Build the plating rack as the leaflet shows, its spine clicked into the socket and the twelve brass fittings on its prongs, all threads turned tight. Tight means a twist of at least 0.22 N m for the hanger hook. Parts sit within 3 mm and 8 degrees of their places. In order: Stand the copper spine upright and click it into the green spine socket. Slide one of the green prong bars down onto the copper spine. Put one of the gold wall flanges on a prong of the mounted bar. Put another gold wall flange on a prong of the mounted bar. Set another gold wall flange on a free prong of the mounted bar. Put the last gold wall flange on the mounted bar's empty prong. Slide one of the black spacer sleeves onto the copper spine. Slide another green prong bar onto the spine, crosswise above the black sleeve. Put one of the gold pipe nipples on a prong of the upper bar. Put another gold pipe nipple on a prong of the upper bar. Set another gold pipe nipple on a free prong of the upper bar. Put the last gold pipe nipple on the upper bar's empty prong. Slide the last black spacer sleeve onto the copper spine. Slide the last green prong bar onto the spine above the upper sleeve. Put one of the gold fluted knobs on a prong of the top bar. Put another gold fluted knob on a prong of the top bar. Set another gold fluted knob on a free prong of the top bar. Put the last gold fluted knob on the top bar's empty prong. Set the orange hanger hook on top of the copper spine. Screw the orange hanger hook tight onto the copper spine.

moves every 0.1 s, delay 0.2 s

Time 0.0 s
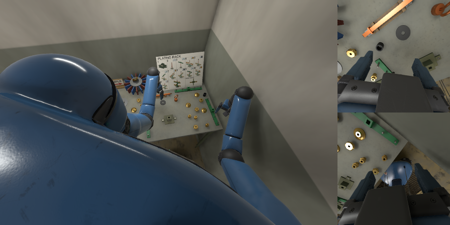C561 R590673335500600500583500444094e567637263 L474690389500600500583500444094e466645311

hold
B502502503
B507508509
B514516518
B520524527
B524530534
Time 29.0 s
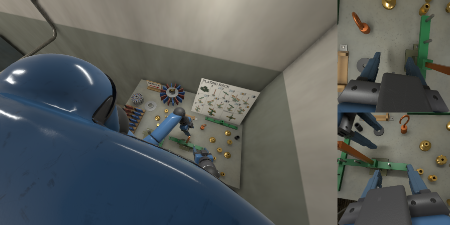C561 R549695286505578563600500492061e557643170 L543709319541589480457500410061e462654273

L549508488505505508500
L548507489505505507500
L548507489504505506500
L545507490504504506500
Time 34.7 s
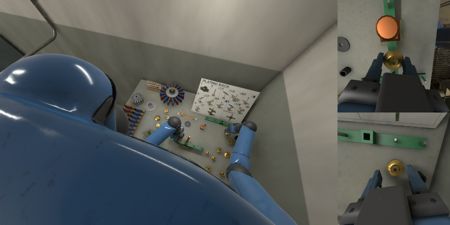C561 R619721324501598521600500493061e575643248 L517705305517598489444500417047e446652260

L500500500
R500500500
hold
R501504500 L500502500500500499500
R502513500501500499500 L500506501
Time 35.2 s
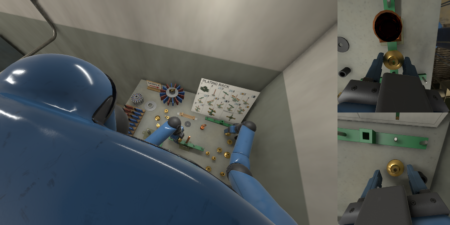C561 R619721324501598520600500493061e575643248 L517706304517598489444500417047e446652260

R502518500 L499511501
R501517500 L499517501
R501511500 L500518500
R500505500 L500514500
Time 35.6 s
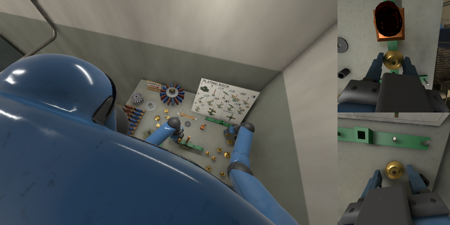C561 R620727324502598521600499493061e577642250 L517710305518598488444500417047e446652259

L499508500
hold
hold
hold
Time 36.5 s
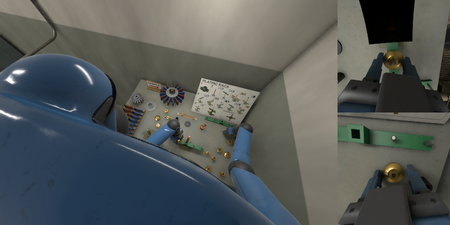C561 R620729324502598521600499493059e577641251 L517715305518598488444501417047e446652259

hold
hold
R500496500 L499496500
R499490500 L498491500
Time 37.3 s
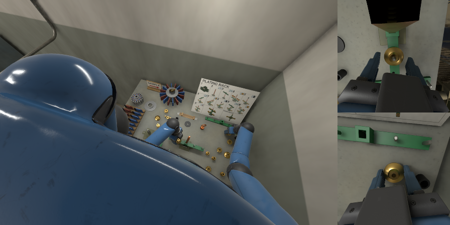C561 R618722323501598521600499496046e574644246 L514711306517598488444500417061e446651258

R462480480499486500500 L465502517502500502500
R457484477499484500500 L459504522502500503500
R456487476500483501500 L457505528502500504500
R455488476500483501500 L459505533503500505500
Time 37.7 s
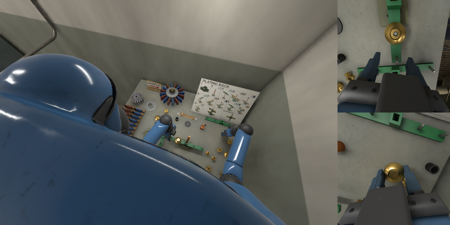C561 R603713314498598521599499516046e563651234 L499712314515599491444501417061e449651252

R455489476500483500500 L464506539503500505500
R455489475500483500500 L469506544503500505500
R455489475499483501500 L475505548503500505500
R454489476499483501500 L481505550503500505500
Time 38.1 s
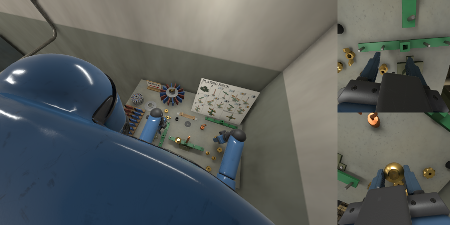C561 R585709305493598520593499538046e556653223 L485714328509599494444500417061e455652254

R457490477500485501500 L485505550503500504500
R461492479500487501500 L488505546503500503500
R470496484500490500500 L491506536503500503500
R481502489500494500500 L494508522
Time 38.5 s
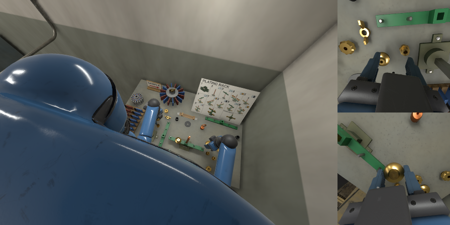C561 R565704293488598517580499560046e549654207 L476717351503600498444500417061e462654273

R490505494500497501500 L497508511
R496505498 L499506504
R499505500 L500504501
R500505500 L500504499500500501500
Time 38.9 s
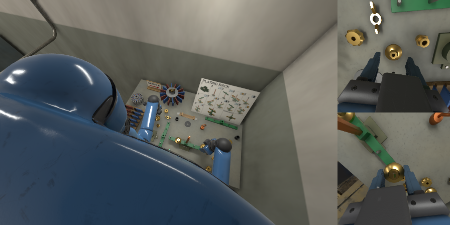C561 R559705290487598516576500565046e549654203 L474720358502600499444500417061e463654279

R500503500 L500504499
hold
hold
hold
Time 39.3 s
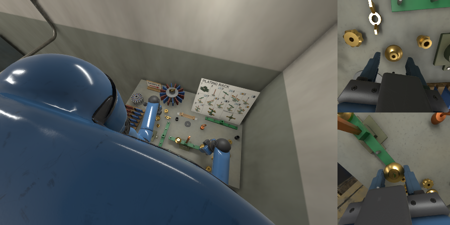C561 R559707290487598516576500565046e549654203 L474722357501600499444500417061e463654279

R500499500500499500500
R500500500 L500501500
R500505500 L501509500
R499511500 L501516499501501500500
R499516500 L501518499
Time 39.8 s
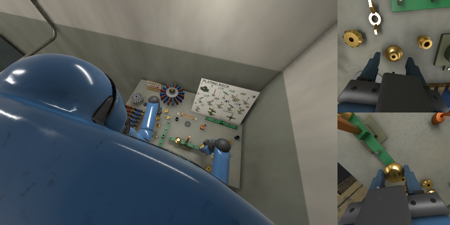C561 R559708290487598516576500565046e549654203 L475723358501600500444500417061e463654280

R499519500 L500515499500500500500
R499517500 L500508500
R499511500
R499506500
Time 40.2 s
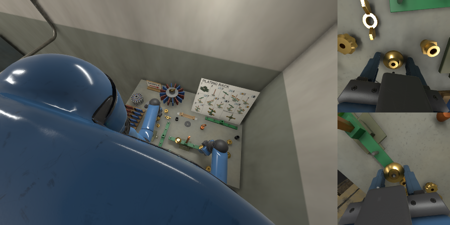C561 R559715290487598516576500565046e549654203 L475730357500600500444500417061e463654280

hold
hold
R499502500
R499502500500500500515 L500500501500500500476
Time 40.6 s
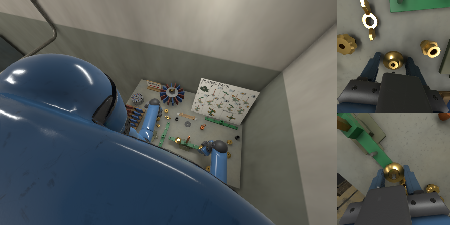C561 R559716291486598516576500565046e549654204 L475730358501600500444500417061e463654281

hold
hold
hold
hold
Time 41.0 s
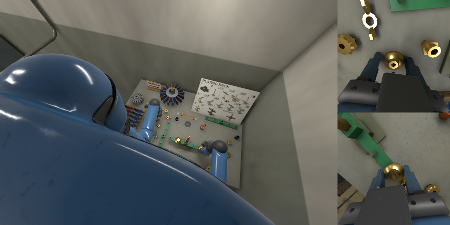C561 R559716290486598516576500565057e549654203 L475730357501600500444500417061e463654280

hold
hold
hold
hold
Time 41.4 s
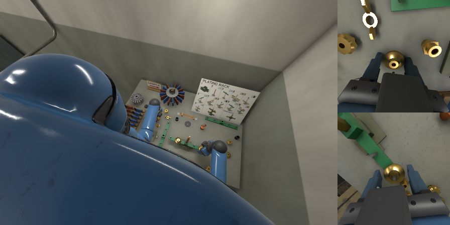C561 R559717290486598516576500565061e549654203 L475730357501600500444500417046e463654280

R500500500
R500499500 L500499500
R501493500 L500494500
R503487499 L500486498
R510483498499499499500 L502475494500499500500
R520481496498497498500 L506467489500498500500
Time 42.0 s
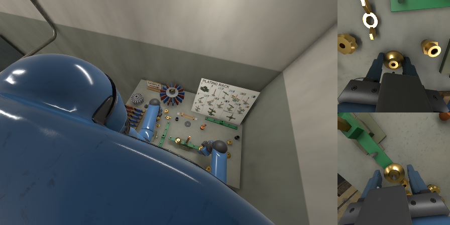C561 R559715290486598516576500565061e549654203 L475728357501600500444500417046e463654279

R532485494497495497500 L513464480500497500500
R542492492496494497500 L518467470499495500500
R549498490496493496500 L522474463499494500500
R554503490495491495500 L524481459500493500500
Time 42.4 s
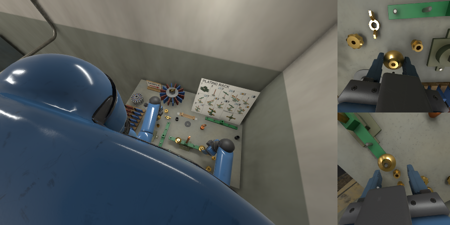C561 R568708289489598513573499569061e549654205 L478716352500600501446501416046e462654274

R556507490495491494500 L526486457500493500500
R555510490495491494500 L526489456499493499500
R549515490496492494500 L526491456499493499500
R541520492497493495500 L526492457499493500500
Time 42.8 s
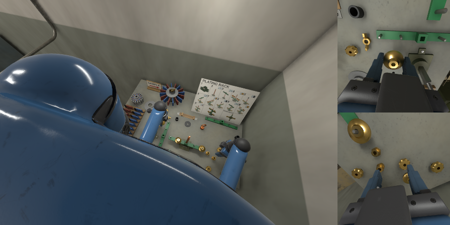C561 R590709285494600505564500577061e552654214 L488706335500600501455501411046e457653261

R527521495498496496500 L524494460499494500500
R513518498499498498500 L520496465499495499500
R504513500 L514501476500497499500
R501507501500500499500 L508505486500498500500
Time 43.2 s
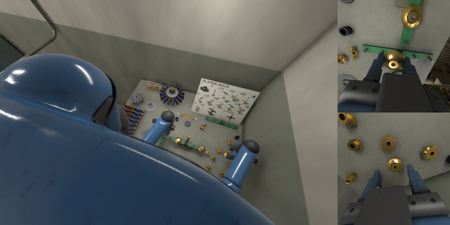C561 R608718281500600500556500583061e557653220 L500702315500600500465500406046e445651256

R500505500 L503506494
R500505500 L501505499
L501505500
L501504500
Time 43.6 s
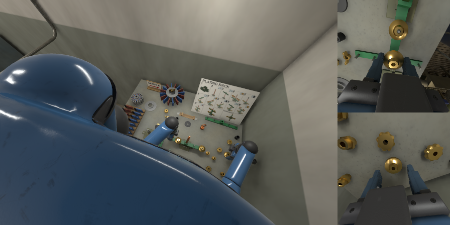C561 R609721281500600500556500583061e558653220 L503704310500600500467500406046e444651257

L500502500
hold
hold
hold
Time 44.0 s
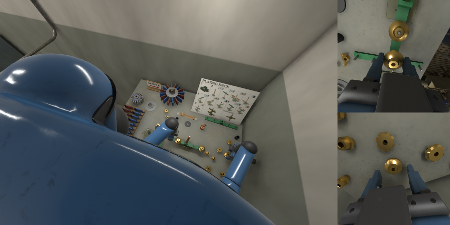C561 R609722281500600500556500583061e558653221 L503706310500600500467500406046e443651257

R499509500 L499505499500500499500
R499518499 L499511499
R499518499500501500500 L499516499
R500514500 L500518500
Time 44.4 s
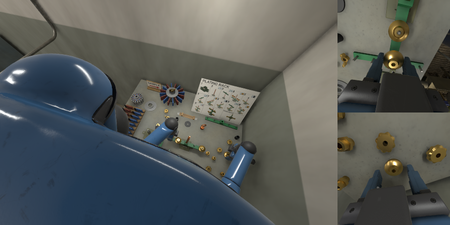C561 R609726281500600500556500583061e558653221 L503708309501600500467500406046e443650256

R500508500 L500516500
R500503500 L500511500
L500505500
L500501500
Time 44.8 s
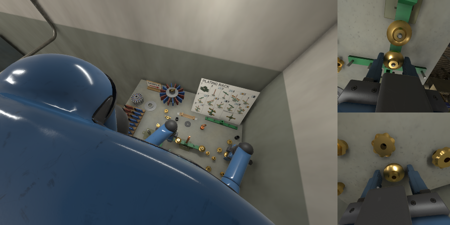C561 R609730281500600500556500583061e558653221 L503715309501600500467500406046e443650256

hold
hold
R500500500500500500476 L500500500500500500514
hold
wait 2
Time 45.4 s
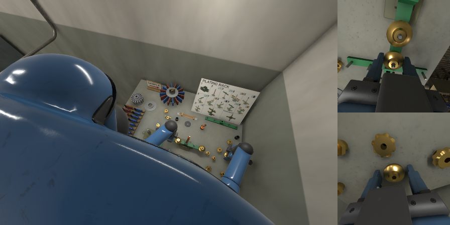C561 R609730281500600500556500583061e559653221 L503716310501600500467500406046e443651256

hold
hold
R499495500 L500496500
R499489500 L500490500
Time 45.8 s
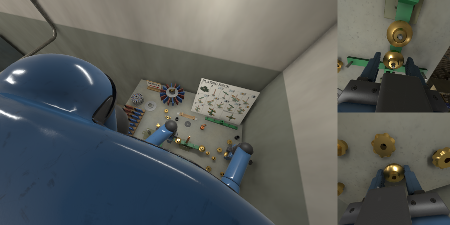C561 R609730281500600500556500583048e559653222 L503716310501600500467500406060e443651256

R495479501500499500500 L501483502499500498500
R489467502500498500500 L502475507498500495500
R478462505500497500500 L505473515497500492500
R465465507500496501500 L508480523496500489500
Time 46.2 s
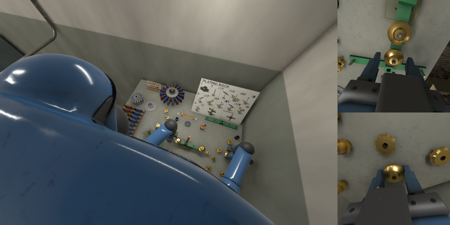C561 R607723282501600500555500583048e556654219 L503710310503600499467500406060e444651255

R455473510500495501500 L511491531495500487500
R449482512500494501500 L512500536495500486500
R447487512500493501500 L513506539495500485500
R446491512500493501500 L513511539495500484500
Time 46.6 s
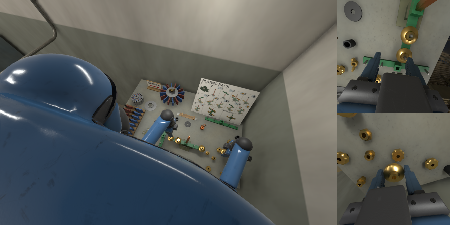C561 R591709285501600500550499587048e552654215 L507703322521598493467500406060e454653260

R445493512500493500500 L513513539494499483500
R445493512500493500500 L513513539494499484500
R446494512500494501500 L513513538495500485500
R449494512500495501500 L512513535496500486500
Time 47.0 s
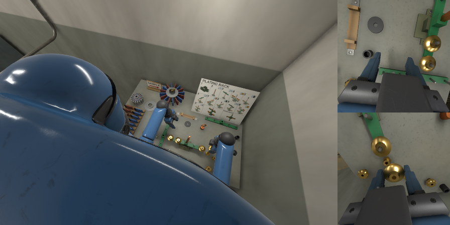C561 R567705290501600500540500592048e551654212 L513708339544589484468499405060e462654275

R458497510500496501500 L509513528497500489500
R470503507500497501500 L505512516498500493500
R483506503500498501500 L502509506
R493505501 L501506502500499499500
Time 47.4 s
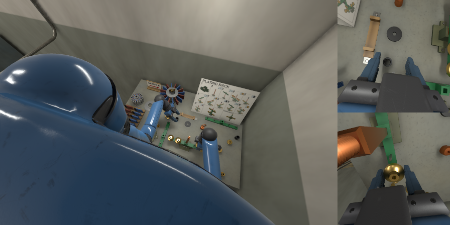C562 R548704294501600500534500594048e551654215 L518714352560577479467500406060e465652289

R499504500 L500504500
R500505499 L500504499
R500504500 L500504499
hold
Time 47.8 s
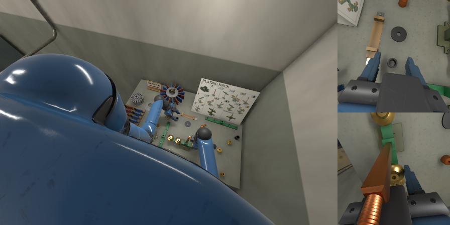C561 R545706295500600500532500595048e551654216 L518717354561576479468500405060e465652291

hold
hold
hold
hold
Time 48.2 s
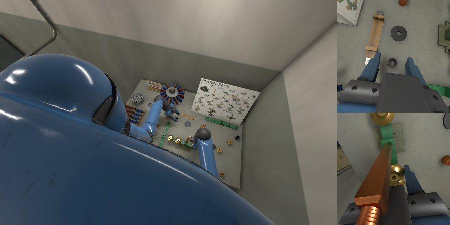C561 R545707295500600500532500595048e551654215 L518718353561576479468500405060e466652290

hold
R500499499
hold
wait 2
R500504500 L501510500500500500481
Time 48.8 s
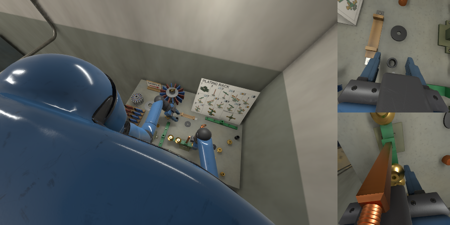C561 R545707295500600500532500595048e551654215 L518718353561576479468500405060e466652290

R500510500 L501520500500501500500
R501516500 L500520500
R500518501 L500515501
R500516500 L499509500
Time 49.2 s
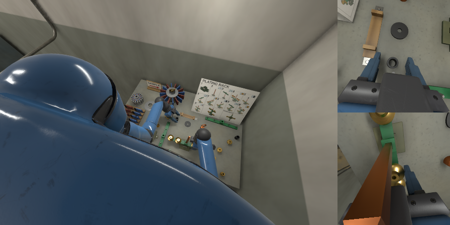C561 R545710295500600500532500595048e551654216 L518723353561576478467500406058e466652292

R500511499
R500505499
hold
R500501500500500499500
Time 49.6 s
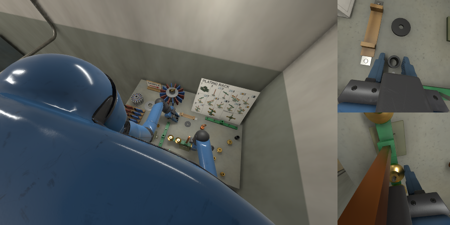C561 R545716295500600500533500595048e551654215 L518727353561576478467500406041e466651294

hold
hold
R500501500500500500513 L500500500500500500475
hold
hold
